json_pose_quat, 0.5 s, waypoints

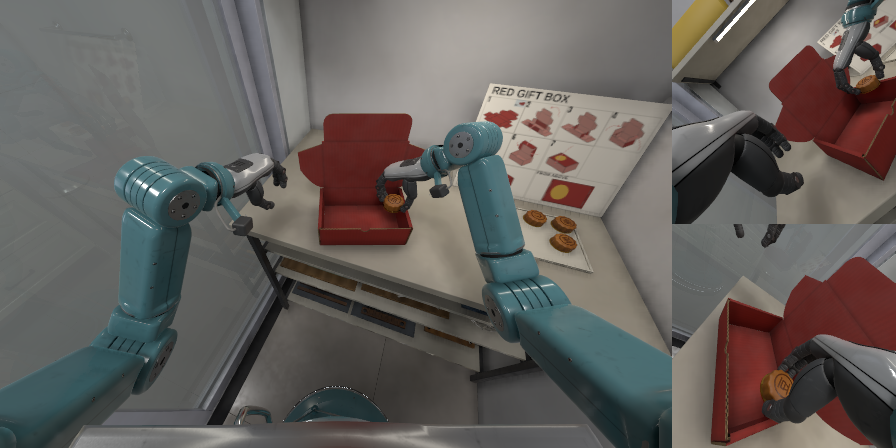R 569 -145 905, 0 -1 -100, 68 74 -1, 44, tips 16 16 124, 21 75 125, 4 75 125. L 520 129 979, 35 -14 -93, -86 35 -38, 36, tips 15 -22 124, 21 -72 125, 4 -73 125. Base. Head 0 50. Camera 166 0 1305, 64 0 -77, 0 -100 0
{"right": {"position": [0.569, -0.145, 0.905], "rotation": [0.002, 0.363, 0.932, -0.006], "gripper": 0.044, "thumb": [0.016, 0.016, 0.124], "index": [0.021, 0.075, 0.125], "middle": [0.004, 0.075, 0.125]}, "left": {"position": [0.520, 0.129, 0.979], "rotation": [0.107, -0.547, 0.815, -0.159], "gripper": 0.036, "thumb": [0.015, -0.022, 0.124], "index": [0.021, -0.072, 0.125], "middle": [0.004, -0.073, 0.125]}, "base": [0.000, 0.000, 0.000], "head": [-0.001, 0.881]}

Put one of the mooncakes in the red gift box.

{"right": {"position": [0.559, -0.123, 0.827], "rotation": [-0.001, 0.324, 0.946, 0.001], "gripper": 0.029, "thumb": [0.016, 0.023, 0.124], "index": [0.021, 0.070, 0.125], "middle": [0.004, 0.072, 0.124]}, "left": {"thumb": [0.015, -0.021, 0.124], "index": [0.021, -0.073, 0.125]}}
